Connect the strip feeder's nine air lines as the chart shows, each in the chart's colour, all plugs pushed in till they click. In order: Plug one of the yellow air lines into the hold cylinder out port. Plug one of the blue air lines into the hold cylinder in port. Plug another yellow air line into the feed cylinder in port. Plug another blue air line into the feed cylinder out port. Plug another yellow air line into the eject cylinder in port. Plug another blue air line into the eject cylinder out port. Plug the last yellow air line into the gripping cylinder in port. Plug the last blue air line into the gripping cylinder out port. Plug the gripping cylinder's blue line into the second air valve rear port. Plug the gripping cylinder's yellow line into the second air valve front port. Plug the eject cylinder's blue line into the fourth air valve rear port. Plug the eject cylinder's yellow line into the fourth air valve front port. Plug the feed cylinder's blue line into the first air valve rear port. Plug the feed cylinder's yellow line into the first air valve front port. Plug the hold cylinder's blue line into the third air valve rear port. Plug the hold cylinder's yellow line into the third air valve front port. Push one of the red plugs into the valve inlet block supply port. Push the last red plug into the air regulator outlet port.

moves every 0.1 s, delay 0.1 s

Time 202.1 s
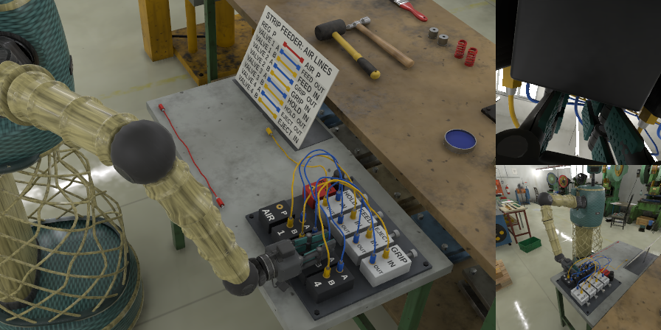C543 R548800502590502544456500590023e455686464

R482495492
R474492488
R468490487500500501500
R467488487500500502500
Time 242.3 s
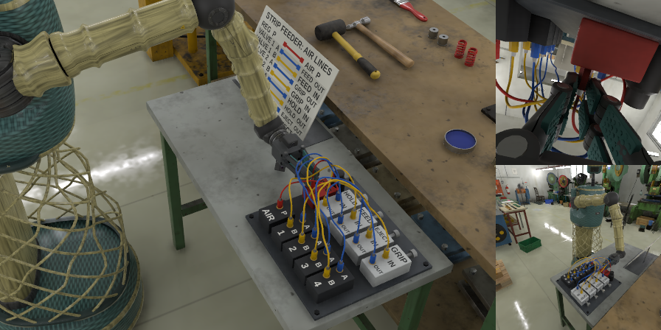C543 R545801564547503412588500547013e480687594

R499502501
R499500501501500501510
R499500501501500501509
hold
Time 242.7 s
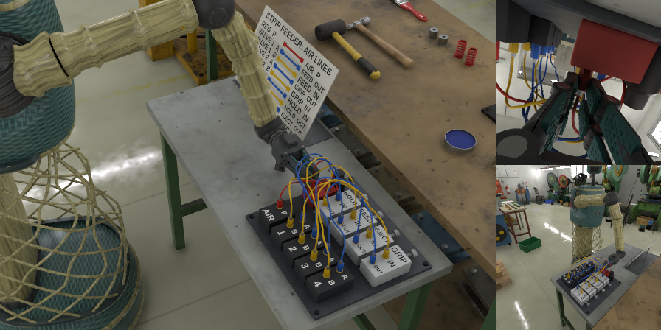C543 R545801564547503412588500547014e480686594

hold
R500499500
R498499504
R496498507
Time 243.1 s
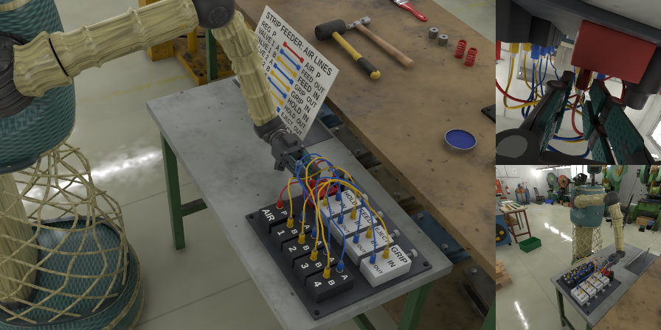C543 R545801564547504412588500547023e480686594

R491497515e497497506
R487497522500500500540e495496510
R481497529501497501540e497494504
R475497533502494501540e499491498
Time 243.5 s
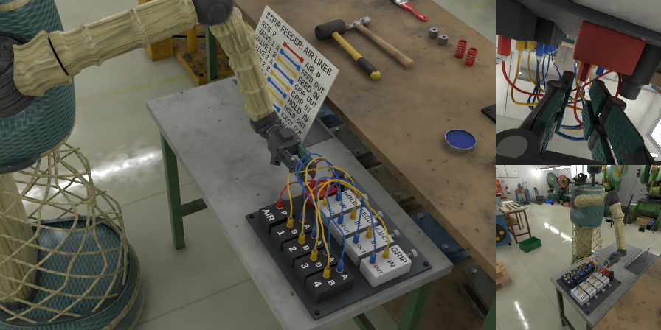C543 R542800570547505412588500547025e479684597

R469497532503491502535e495485503
R465498532504488503500e495484502
R461499533505485504500e497484496
R460500532505484505500e497485497
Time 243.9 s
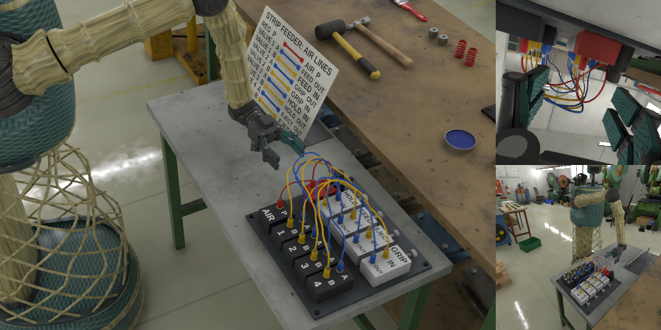C543 R529799584558510419581500558078e477678598

R464500528505486504500e501491491
R470500524504488503500e503496489
R479501517503491503500
R487500510502495502500
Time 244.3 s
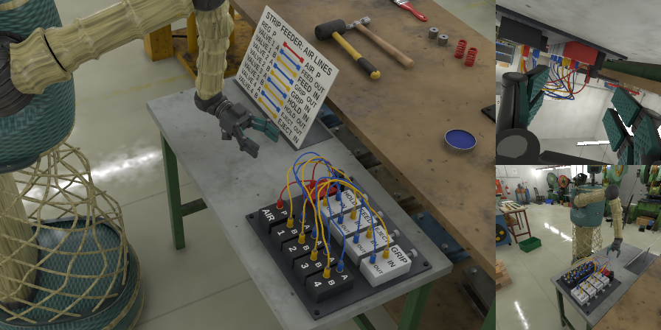C543 R513799597573520434567500574078e477674594

R494499505
R498500501500499500500
hold
hold
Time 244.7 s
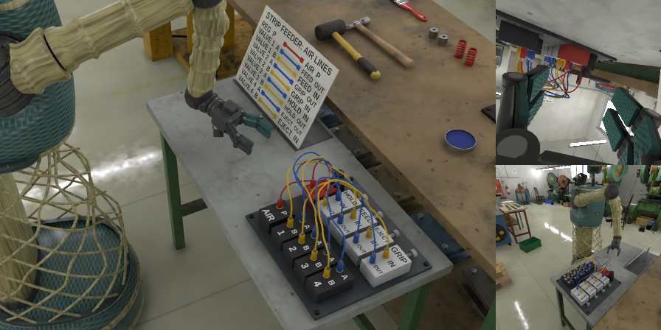C543 R510799600576522439563500578078e476673595

hold
hold
hold
hold
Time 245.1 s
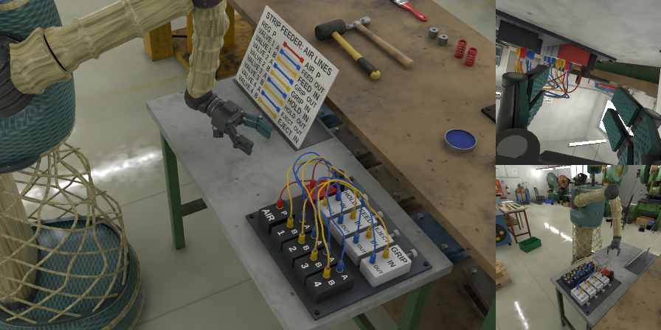C543 R510799600576522439563500578078e476673595

R500500500
hold
hold
hold
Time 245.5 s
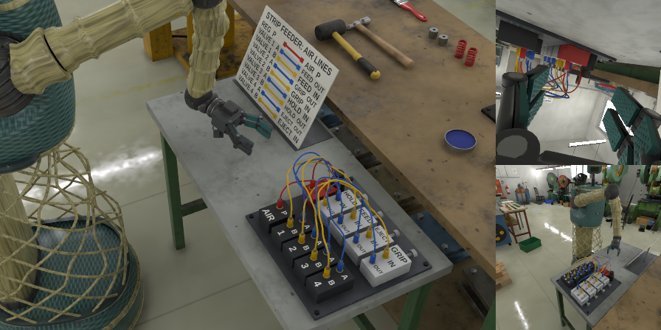C543 R510799600576522439563500578078e476673595

done
